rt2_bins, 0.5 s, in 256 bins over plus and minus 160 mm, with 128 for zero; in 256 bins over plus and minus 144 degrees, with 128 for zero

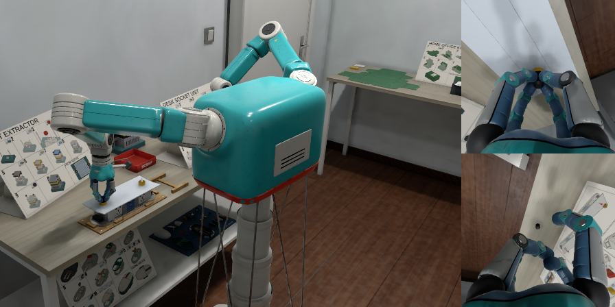R 377 -222 146, 0 0 -100, 94 -34 0, 0, tips 0 18 98, 33 0 123, 0 19 87, -33 0 123. L 376 352 93, 0 3 -100, -94 -35 -1, 10, tips 0 11 123, 10 0 123, 0 -13 123, -14 0 123. Base. Camera -849 1152 912, 59 -70 -41, -75 -66 4

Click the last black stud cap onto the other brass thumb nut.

0 128 128 128 128 128 128 255 128 128 128 128 128 128 128 128 128 128 128 128 128 128 128 128 128 128 215 128 133 128 133 128 128 128 125 128 125 128 128 128 128 128
